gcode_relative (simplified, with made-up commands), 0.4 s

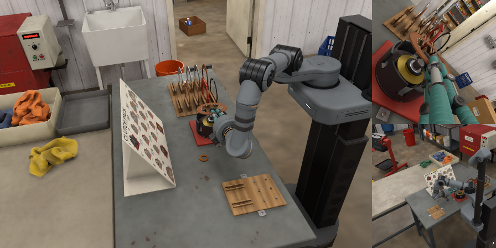R 481 -36 1021, -1 -98 -21, 0 -21 98, 7. Base. Camera 771 960 1753, -13 -79 -60, -98 21 -6

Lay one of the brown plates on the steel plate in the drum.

G91 G1 X-0.3 Y1.6 Z-4.8 A0.0 B0.0 C0.0 S0.3
